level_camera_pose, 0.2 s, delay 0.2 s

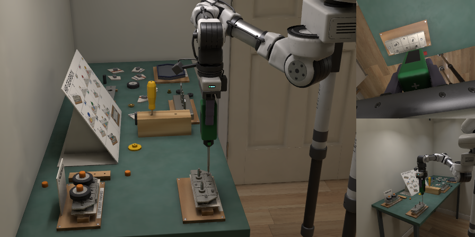R 75 543 1222, -2 100 -1, -5 1 100, 42. Base. Camera 781, -1 41 91, 100 1 0
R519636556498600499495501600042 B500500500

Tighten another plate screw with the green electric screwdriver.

R519637556498600499495501600032
